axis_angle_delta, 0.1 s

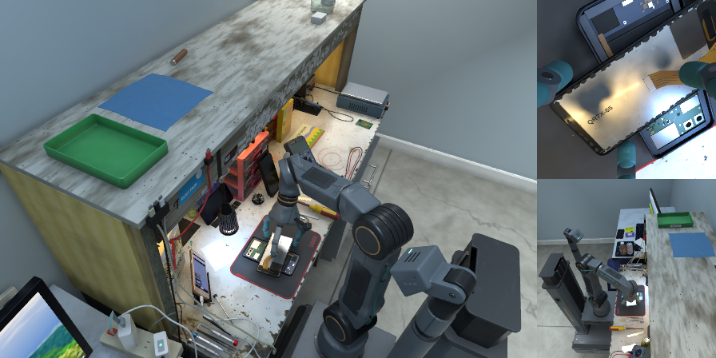R 332 -73 779, -4 30 -95, 80 58 16, 92, tips 0 -54 146, 46 27 146, -47 27 147. Camera 93 568 1689, 30 -67 -68, -89 -45 4

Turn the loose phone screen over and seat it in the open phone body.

position: 0.0 0.0 0.0; gripper: 8.2; thumb: 0.0 0.5 0.0; index: -0.5 -0.3 0.0; middle: 0.5 -0.2 0.0
